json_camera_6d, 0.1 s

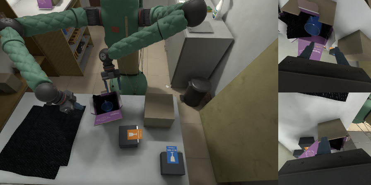R -337 86 795, 40 41 82, -29 -79 54, 0. L -160 -20 873, 15 94 29, 95 -22 21, 67. Base. Camera 1657, 1 -57 -82
{"right": {"position": [-0.337, 0.086, 0.795], "rotation": [-0.870, 0.454, 0.191, -0.293, -0.788, 0.541], "gripper": 0.000}, "left": {"position": [-0.160, -0.020, 0.873], "rotation": [-0.263, -0.246, 0.933, 0.953, -0.217, 0.211], "gripper": 0.067}, "base": [0.000, 0.000, 0.000]}

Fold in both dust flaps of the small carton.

{"right": {"position": [-0.337, 0.086, 0.796], "rotation": [-0.870, 0.454, 0.191, -0.293, -0.788, 0.541], "gripper": 0.000}, "left": {"position": [-0.158, -0.025, 0.875], "rotation": [-0.240, -0.183, 0.953, 0.956, -0.215, 0.200], "gripper": 0.067}, "base": [0.000, 0.000, 0.000]}
